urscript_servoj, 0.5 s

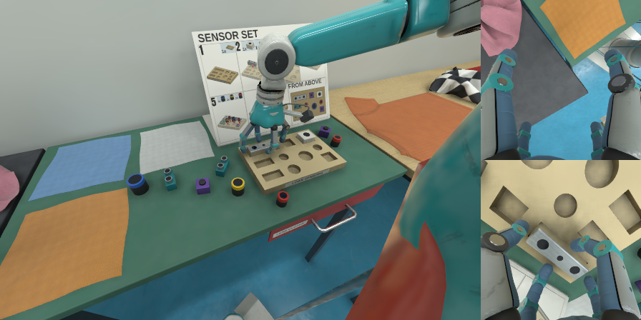R joints 30 62 -55 103 61 -73 -26, 382 -361 823, 2 0 -100, 34 94 1, 100, tips 0 -57 123, 25 0 123, 0 56 123, -24 0 123. L joints 78 59 -73 103 -88 85 -42, 459 234 1050, 0 -1 -100, -21 -98 1, 126, tips 0 73 123, 73 0 123, 0 -73 123, -73 0 123. Torso joints 539. Base. Head -42 44. Camera 137 -55 1137, 53 -48 -70, -67 -74 0
servoj([0.5295, 1.0817, -0.9591, 1.7958, 1.0693, -1.2726, -0.4477]) # right
rq_move(52) # right
set_thumb([0.000, -0.057, 0.123]) # right
set_index([0.025, 0.000, 0.123]) # right
set_middle([0.000, 0.056, 0.123]) # right
set_ring([-0.024, 0.000, 0.123]) # right
servoj([1.3687, 1.0308, -1.2798, 1.8030, -1.5369, 1.4848, -0.7318]) # left
rq_move(0) # left
set_thumb([0.000, 0.073, 0.123]) # left
set_index([0.073, 0.000, 0.123]) # left
set_middle([0.000, -0.073, 0.123]) # left
set_ring([-0.073, 0.000, 0.123]) # left
set_torso([0.539])
set_base([0.000, 0.000, 0.0000])
set_head([-0.7345, 0.7684])

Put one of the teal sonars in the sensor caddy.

servoj([0.6240, 1.0862, -0.9580, 1.8798, 1.1237, -1.3694, -0.5476]) # right
set_ring([-0.025, 0.000, 0.123]) # right
set_head([-0.7324, 0.7682])
